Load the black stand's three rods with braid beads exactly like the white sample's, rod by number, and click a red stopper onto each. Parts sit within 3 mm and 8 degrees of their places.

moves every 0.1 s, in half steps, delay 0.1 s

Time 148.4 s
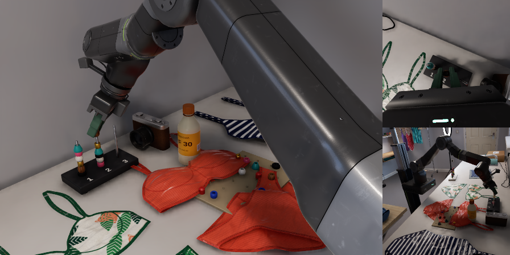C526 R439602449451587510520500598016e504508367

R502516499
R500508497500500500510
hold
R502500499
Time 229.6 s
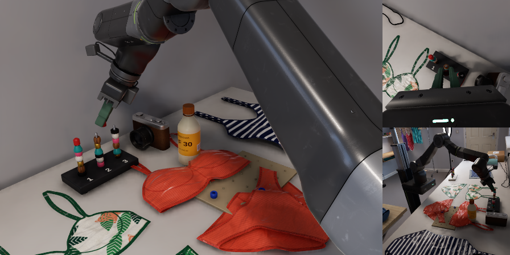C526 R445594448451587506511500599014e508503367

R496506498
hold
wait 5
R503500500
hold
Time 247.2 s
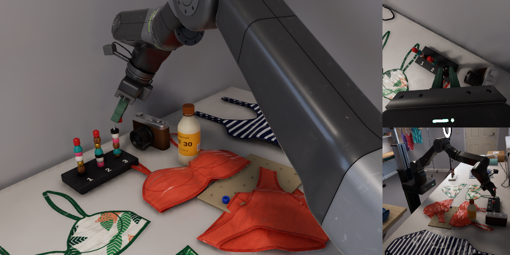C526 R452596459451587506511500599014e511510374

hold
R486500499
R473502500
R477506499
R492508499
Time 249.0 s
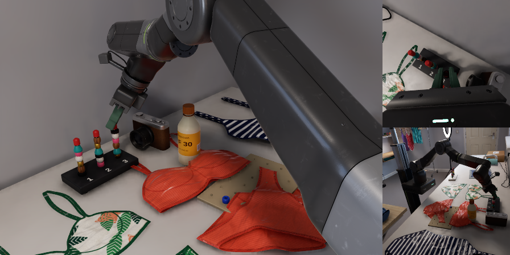C526 R448601459450586506511499599014e508515375

R500496497
R502494499
hold
hold
hold
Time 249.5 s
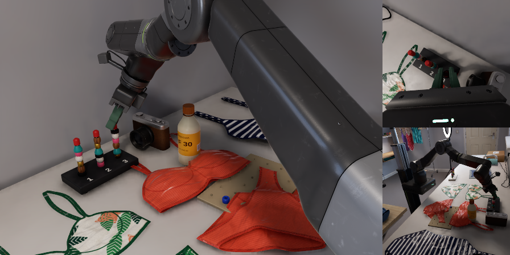C526 R448601459451587506511500599014e508515375

R500494500500500500510
R500494500500502500508
hold
hold
hold
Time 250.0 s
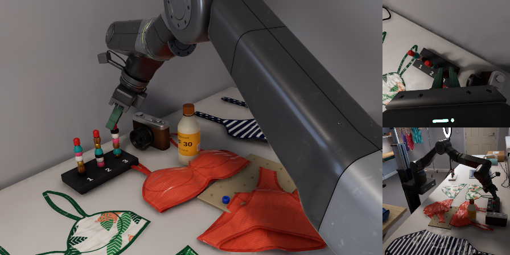C526 R448601459451587506512500599020e508515375

R502500496
R502488496
R503466497
R513444497
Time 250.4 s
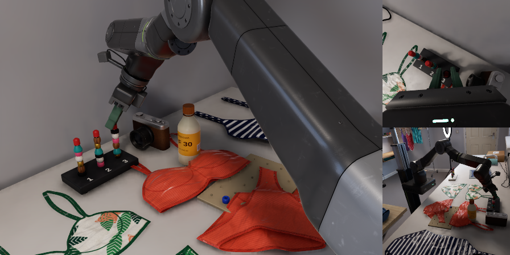C526 R448600459451587506512500599022e508514374

R534430494
R556430491500500500538
R571438491
R576448489
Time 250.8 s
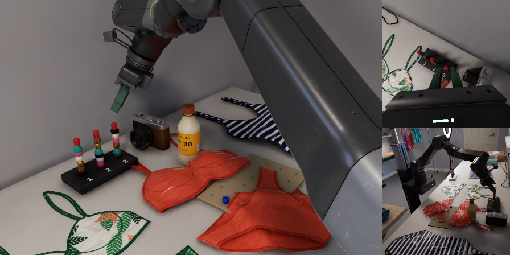C526 R455587458451587506512500599022e513504371

R571454491
R559460491
R546468492
R534476494
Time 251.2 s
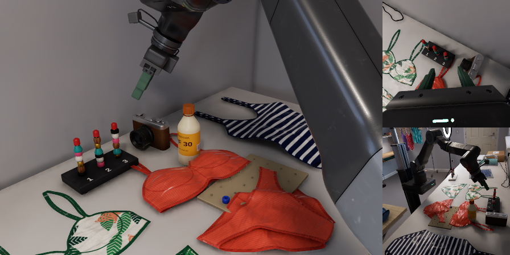C526 R469577457450587506512500599060e522494368

R524484495
R513490497
hold
hold
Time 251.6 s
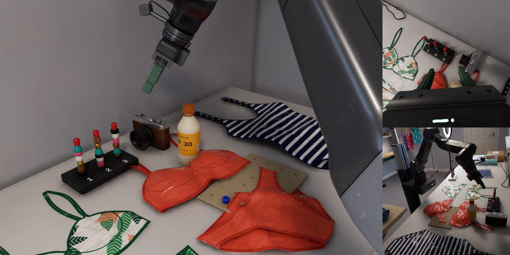C526 R475573456451587506512500599060e525491366

hold
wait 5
R502498496
hold
R500498497
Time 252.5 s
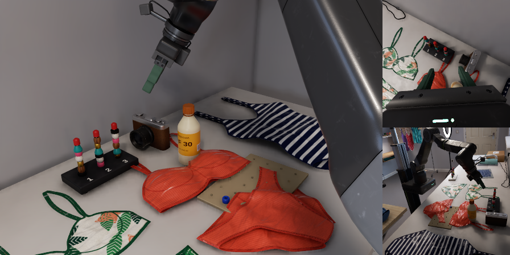C526 R475573456451587506512500599060e526491366

hold
hold
hold
hold
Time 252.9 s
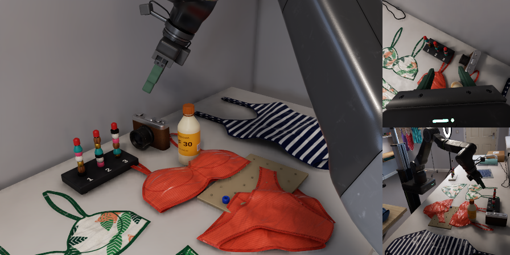C526 R475573456451587506512500599060e526491366

done
